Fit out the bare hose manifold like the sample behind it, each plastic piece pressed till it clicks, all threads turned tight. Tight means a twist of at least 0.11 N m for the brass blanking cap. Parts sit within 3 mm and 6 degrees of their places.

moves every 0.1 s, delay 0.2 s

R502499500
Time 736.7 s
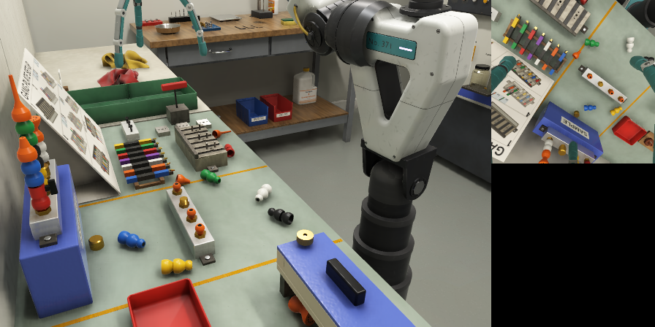C528 R455549460500600500550500414175t500404700i583548700m417548700e497477539

hold
R501499502
R500499506499501500500
R499499511499503500500
R499500516498504500500e505508517
R499501521498505499500e507510521
R498503525497506499500e509514526
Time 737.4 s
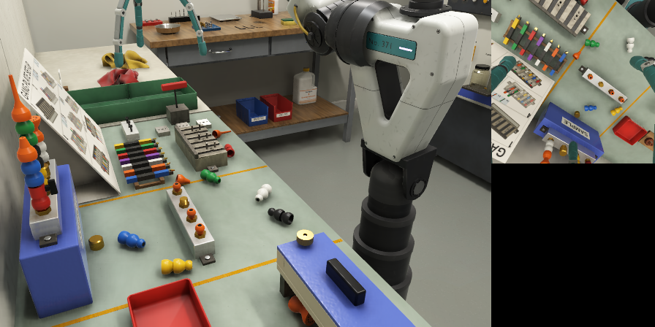C528 R454549462500600499549499413175t500404700i583548700m417548700e497479542

R498505529496507498500e510518530
R499508533495508498500e511523534
R501510535494508497500e511527537
R503514535494507496500e511531538
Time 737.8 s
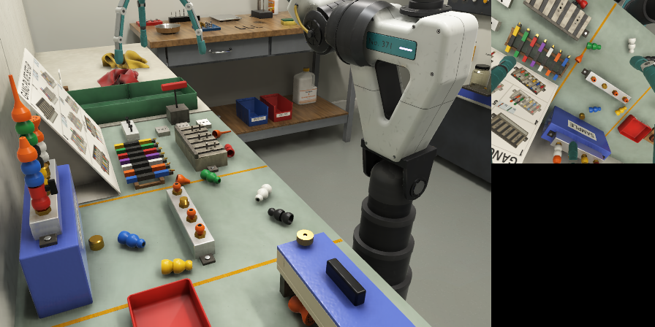C528 R454550469501600495543495410175t500404700i583548700m417548700e501483550

R504518534493507495500e510536539
R506523531492506494500e509541538
R508527527491506493500e508546537
R511530522490504492500e506552535
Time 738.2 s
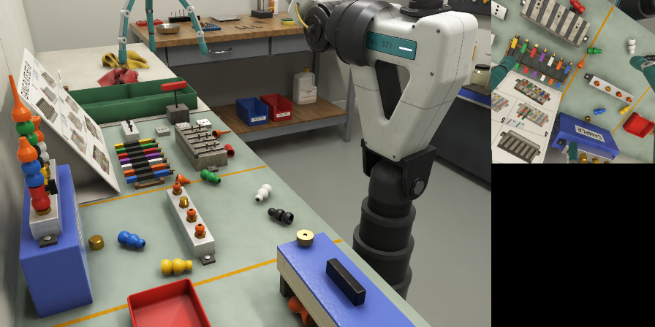C528 R454555480505599488535487407175t500404700i583548700m417548700e504493562

R514534515490503492500
R517537506489500491500
R519539497489498490500e493563521
R522539487489495490500e488566515
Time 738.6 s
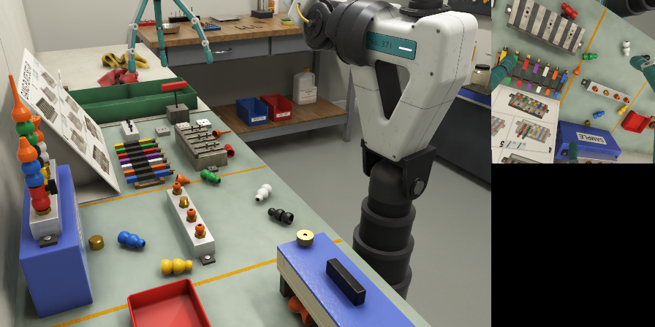C528 R458564486512596476529474408175t500404700i583548700m417548700e506509572

R524538478490493490500e482566507
R526536470490490491500e477565499
R527532462491488492500e472563493
R525527457492487494500e469558486
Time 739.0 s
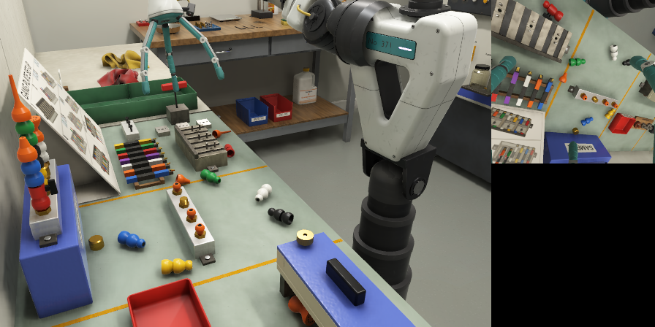C528 R465576482523591466530460413175t500404700i583548700m417548700e502529575

R524521452493486497500e466549478
R521515450494485499500e465540473
R521510448496484501500e461531465
R521507447497484503500e460523460
